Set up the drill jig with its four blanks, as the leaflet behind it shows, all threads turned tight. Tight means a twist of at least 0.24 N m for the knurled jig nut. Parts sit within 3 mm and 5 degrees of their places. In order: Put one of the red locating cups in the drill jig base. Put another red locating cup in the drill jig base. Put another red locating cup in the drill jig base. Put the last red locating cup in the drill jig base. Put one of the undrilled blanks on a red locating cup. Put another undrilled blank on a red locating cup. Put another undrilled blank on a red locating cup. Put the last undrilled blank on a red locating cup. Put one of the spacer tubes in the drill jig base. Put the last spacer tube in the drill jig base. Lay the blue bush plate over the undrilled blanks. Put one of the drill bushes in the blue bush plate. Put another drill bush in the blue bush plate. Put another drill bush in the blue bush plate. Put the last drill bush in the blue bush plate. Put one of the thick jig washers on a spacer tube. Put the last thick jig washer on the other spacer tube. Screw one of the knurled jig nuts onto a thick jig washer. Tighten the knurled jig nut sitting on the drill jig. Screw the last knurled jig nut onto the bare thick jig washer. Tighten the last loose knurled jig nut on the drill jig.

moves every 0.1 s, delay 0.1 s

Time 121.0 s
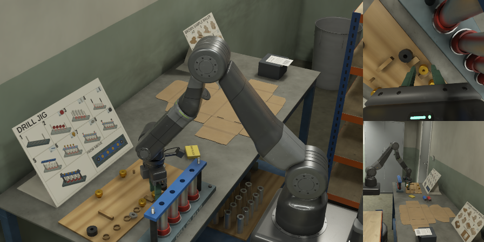C531 R484777589500600500538500407040e525640563

R501499500500500500472
hold
hold
hold
hold
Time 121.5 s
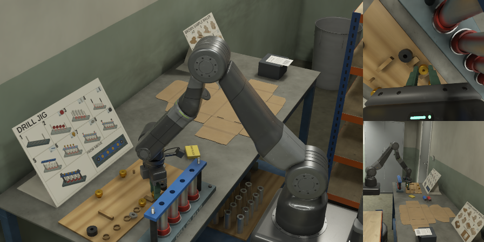C531 R484777589500600500538500407025e525640563

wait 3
R501488500
R501475500
R504458498
R508445495
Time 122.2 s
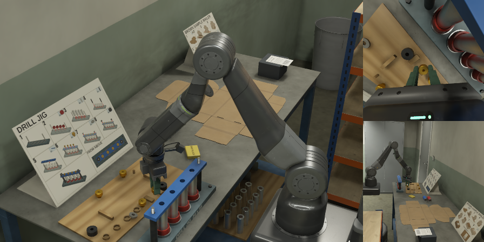C531 R484771589500600500538500407025e528637562

R517439488
R526443482
R536456475
R541471472
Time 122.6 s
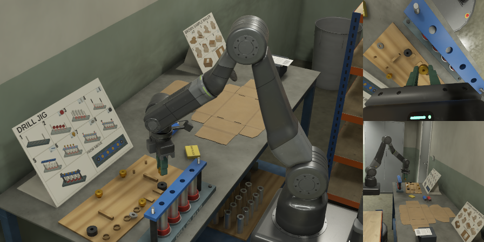C531 R492746583500600500538500407025e548624556

R537485474
R528495480
R517504489
R507509496500500500500
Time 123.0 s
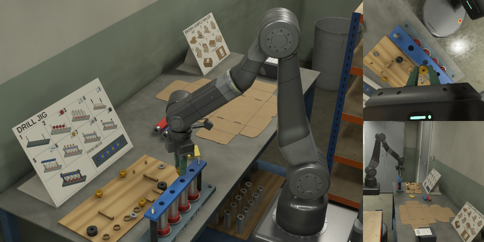C531 R506741574500600500537500407025e566616550

R502507499
hold
hold
R500504500
